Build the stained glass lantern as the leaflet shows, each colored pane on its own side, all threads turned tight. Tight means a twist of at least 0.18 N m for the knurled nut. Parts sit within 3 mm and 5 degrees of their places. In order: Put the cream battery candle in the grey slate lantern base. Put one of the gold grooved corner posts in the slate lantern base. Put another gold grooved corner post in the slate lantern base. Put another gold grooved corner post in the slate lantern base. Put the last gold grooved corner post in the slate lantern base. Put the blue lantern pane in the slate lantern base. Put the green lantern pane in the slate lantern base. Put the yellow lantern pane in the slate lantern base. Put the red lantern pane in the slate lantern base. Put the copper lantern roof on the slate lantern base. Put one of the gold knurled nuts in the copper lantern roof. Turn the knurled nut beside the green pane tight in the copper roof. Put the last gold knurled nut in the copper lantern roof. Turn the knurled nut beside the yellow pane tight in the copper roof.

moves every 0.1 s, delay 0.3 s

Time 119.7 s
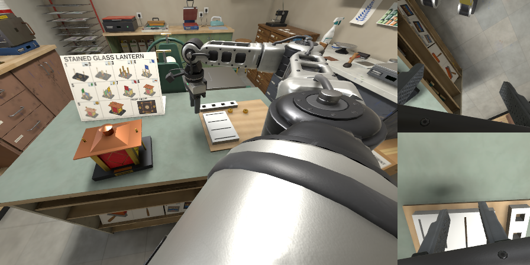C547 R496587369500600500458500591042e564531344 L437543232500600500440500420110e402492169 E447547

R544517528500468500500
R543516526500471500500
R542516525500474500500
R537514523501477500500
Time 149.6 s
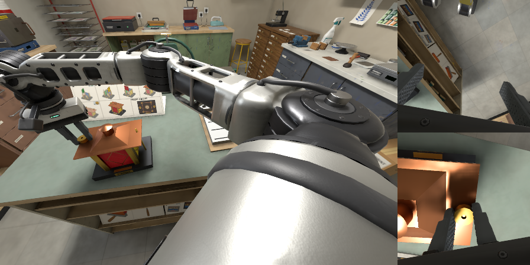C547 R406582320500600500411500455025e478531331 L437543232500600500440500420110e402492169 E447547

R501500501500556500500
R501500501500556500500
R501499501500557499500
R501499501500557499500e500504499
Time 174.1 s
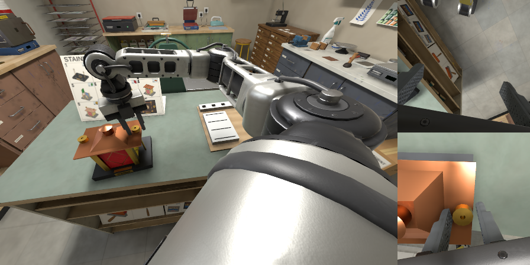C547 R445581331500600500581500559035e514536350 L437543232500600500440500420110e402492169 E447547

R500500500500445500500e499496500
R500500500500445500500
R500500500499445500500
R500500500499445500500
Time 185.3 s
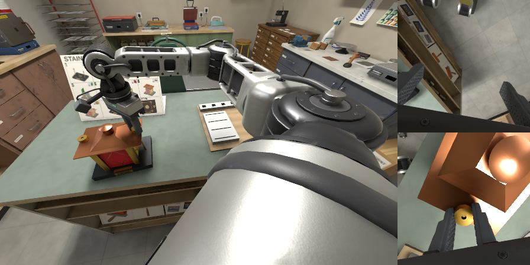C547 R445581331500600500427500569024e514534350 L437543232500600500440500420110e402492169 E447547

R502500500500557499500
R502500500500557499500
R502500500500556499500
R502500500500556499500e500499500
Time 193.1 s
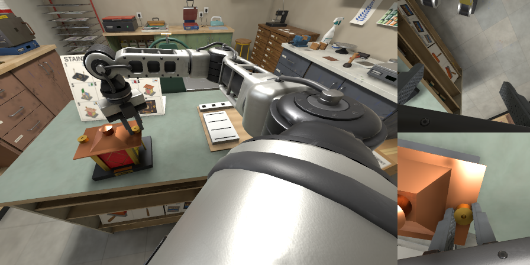C547 R445582331500600500588501548024e514536350 L437543232500600500440500420110e402492169 E447547

R501499500500557499500e499498500
R501499500500555499500
R501499500500544499500
R501499500500531499511
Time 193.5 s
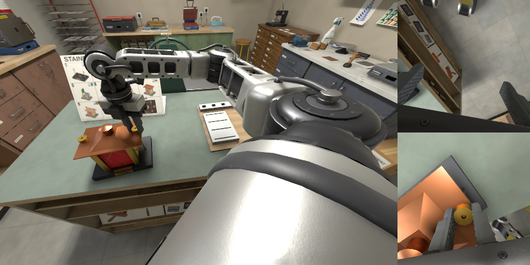C547 R445582331499600500597501477024e514536350 L437543232500600500440500420110e402492168 E447547

R501499500500516499500
hold
hold
R499500500500497500500
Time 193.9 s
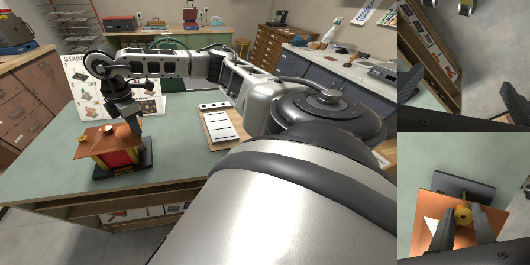C547 R445581331500600500568500427035e514536350 L437543232500600500440500420110e402492169 E447547

R500500500500484500500
R500500500500468500500
R500500500500455500500
R500500500500447500500
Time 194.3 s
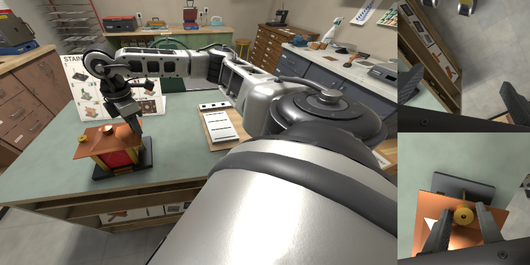C547 R445581331500600500571500429035e514536350 L437543232500600500440500420110e402492169 E447547

R500500500500444500500
R500500500500444500500
R500500500499444500500
R500500500499443500500e500497500
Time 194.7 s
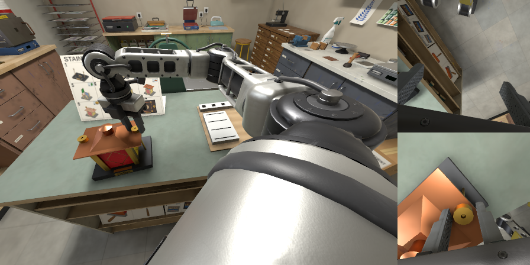C547 R445581331500600500600500490035e514536350 L437543232500600500440500420110e402492169 E447547

R500500500500443500500
R500500500500443500500
R500501500500444500500
R500500500500444500500
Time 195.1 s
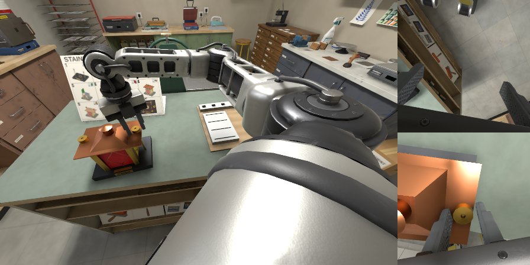C547 R445582331500600500567500575035e514536350 L437543232500600500440500420110e402492169 E447547

R500500500500443500500
R500500500499443500500
R500500500499444500500
R500500500500444500500
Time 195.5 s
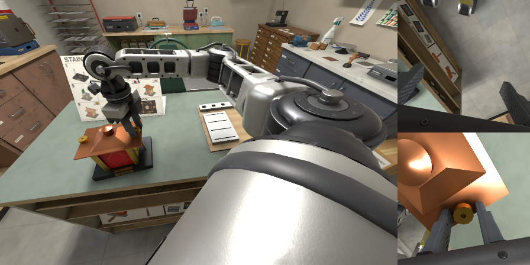C547 R445582331500600500500500600035e514536350 L437543232500600500440500420110e402492169 E447547

R500500500500443500500e502495501
R500500500500443500500
R500500500500444500500
R500500500499444500500
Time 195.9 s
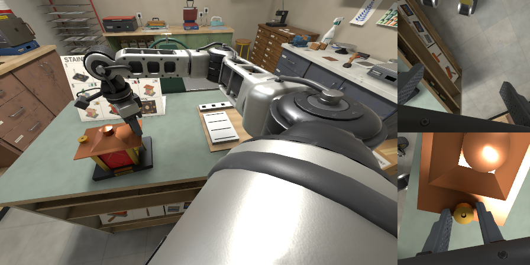C547 R445582331500600500426500567035e514535350 L437543232500600500440500420110e402492169 E447547

R500500500499443500500
R500500500500443500500
R500500500500444500500
R500500500500444500500
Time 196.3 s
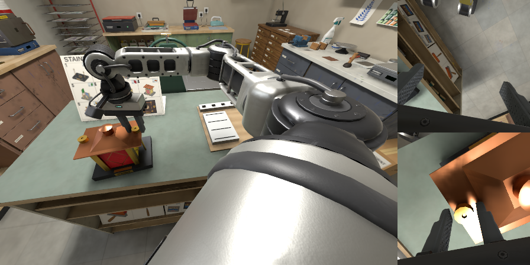C547 R445582331500600500402500479035e514534350 L437543232500600500440500420110e402492169 E447547

R500500500500443500500
R500500500500445500500
R500500500500456500500
R500500500500470500500
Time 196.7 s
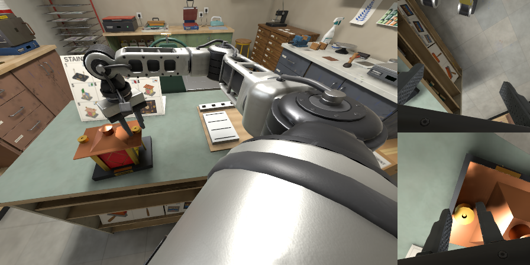C547 R445582331500600500441500419035e514534350 L437543232500600500440500420110e402492169 E447547

R500500500500484500500
hold
hold
R500500500500500500465
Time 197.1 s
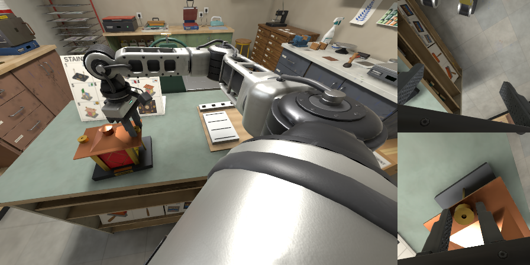C547 R445582331500600500494500400035e514534350 L437543232500600500440500420110e402492169 E447547

hold
hold
hold
hold
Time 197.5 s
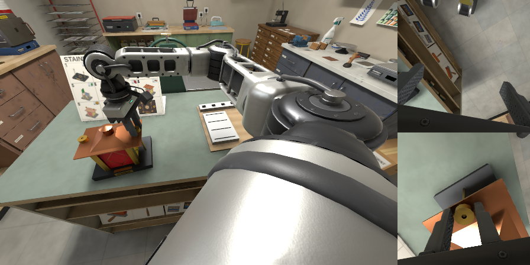C547 R445582331500600500496500400025e514534350 L437543232500600500440500420110e402492169 E447547

hold
R500500500500516500500
R500500500500532500500e499496500
R500500500500544500500
R500500500500550500500
R500500500500553500500
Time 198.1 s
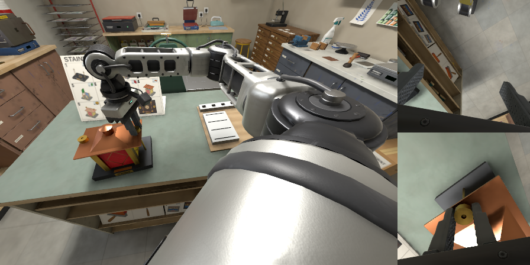C547 R445582331500600500481500402024e514534350 L437543232500600500440500420110e402492169 E447547

R500500500500554500500
R500500500500554500500
R500500501500554500500
R500500501500554500500
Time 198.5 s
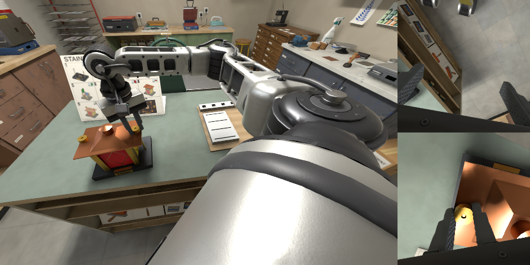C547 R445581331500600500420500440024e514533350 L437543232500600500440500420110e402492169 E447547

R501500501500554500500
R501500501500554500500
R501500501500554499500
R501500501500553499500
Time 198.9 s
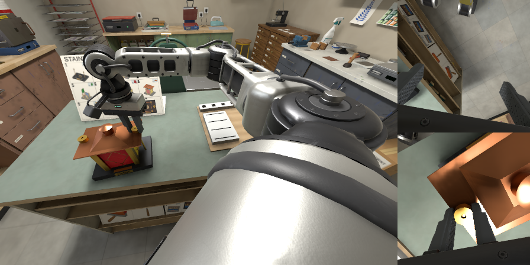C547 R445581331500600500403500525024e514534350 L437543232500600500440500420110e402492169 E447547

R501500500500553500500e500498500
R501500500500554500500
R501500500500554499500
R501500500500554499500
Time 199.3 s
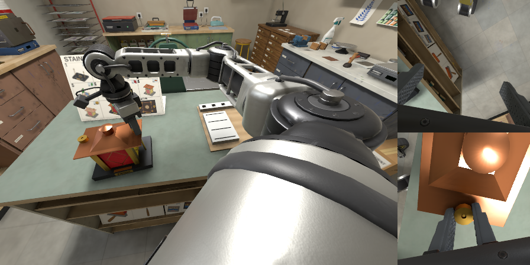C547 R445582331499600500450500586024e514535350 L437543232500600500440500420110e402492169 E447547

R501500500500554500500
R501499500500554500500
R501499500500554500500
R501499500500554500500e499497500
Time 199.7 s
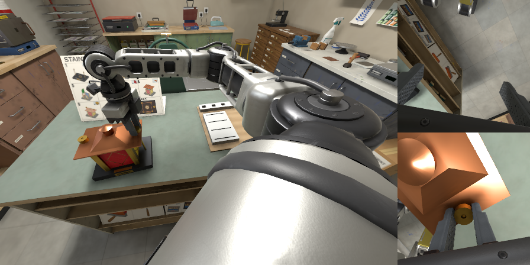C547 R445582331500600500517500599024e514535350 L437543232500600500440500420110e402492169 E447547

R501499500500555499500
R501499500500556500500
R500500501501553500500
R501500501500543500500
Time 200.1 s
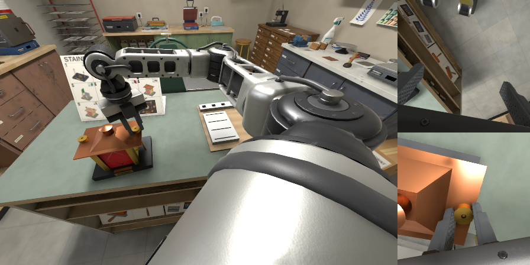C547 R445582331500600500581500558026e514535350 L437543232500600500440500420110e402492169 E447547

R501500500500530500500
R501500500500516499500
R501500500500506499500
hold
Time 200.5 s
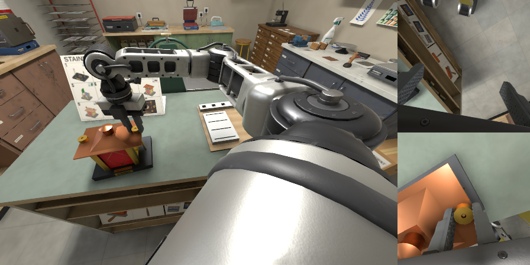C547 R445582331499600500600501494026e514536350 L437543232500600500440500420110e402492169 E447547

hold
R501500500500501500515
hold
hold
hold
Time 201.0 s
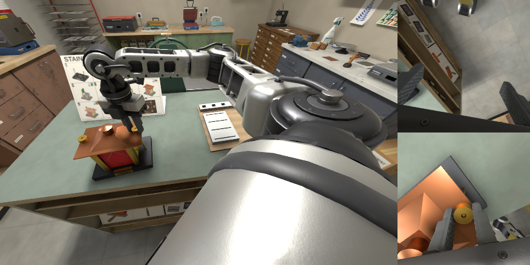C547 R445581331500600500599500486025e514536350 L437543232500600500440500420110e402492169 E447547

R499495500
R500485500
R505476497500500500519
R512471492
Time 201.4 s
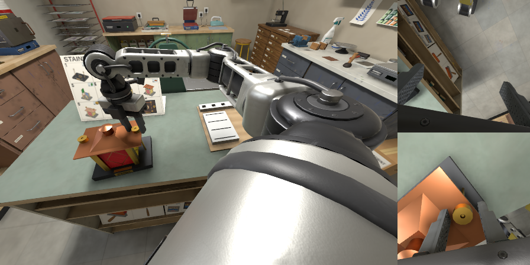C547 R445581331500600500599500485040e514535350 L437543232500600500440500420110e402492169 E447547

R520469487
R526470483e517479502
R528473482e520478503
R527477483e516482501
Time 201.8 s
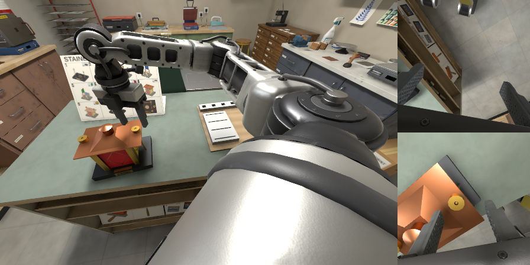C547 R448571329500600500599500485059e515532350 L437543232500600500440500420110e402492169 E447547

R522481485e513484500
R517486489e513485500
R512491493
hold
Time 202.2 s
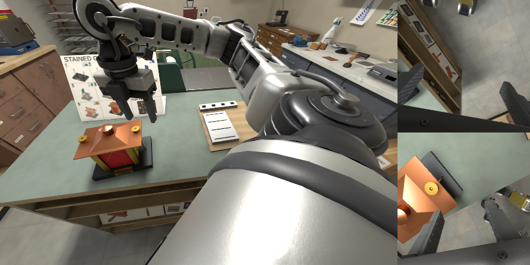C547 R461559321500600500599501485059e523523351 L437543232500600500440500420110e402492169 E447547

R501499499
hold
hold
hold
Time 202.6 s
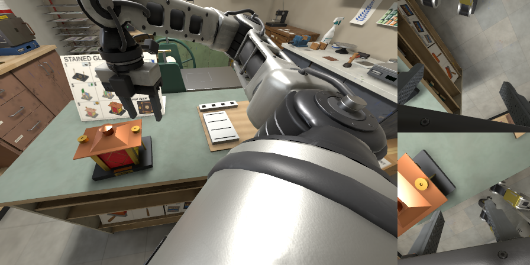C547 R464557319500600500599500485059e526520351 L437543232500600500440500420110e402492169 E447547

hold
hold
hold
hold
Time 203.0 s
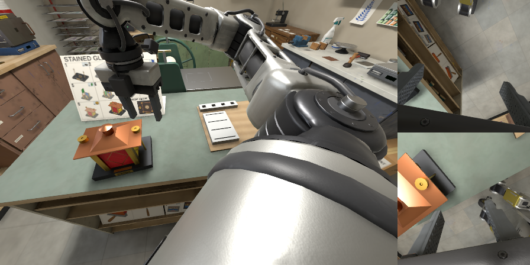C547 R464557319500600500599500485059e526520351 L437543232500600500440500420110e402492169 E447547

hold
hold
hold
hold
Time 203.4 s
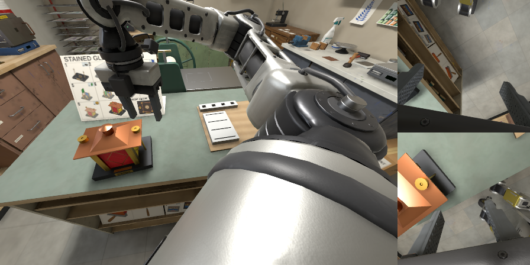C547 R464557319500600500599500485059e526520351 L437543232500600500440500420110e402492169 E447547

done
